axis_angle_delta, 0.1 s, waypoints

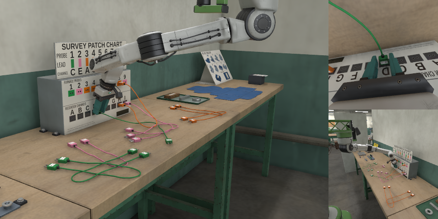R 987 96 76, 39 0 -92, -1 100 0, 34. Base. Camera -16 1195 449, 50 -83 -24, -86 -52 2

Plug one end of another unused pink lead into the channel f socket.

position: -7.1 0.5 2.8; rotation: 0.04 -0.19 0.98 8.4
base: 0.0 0.0 0.0
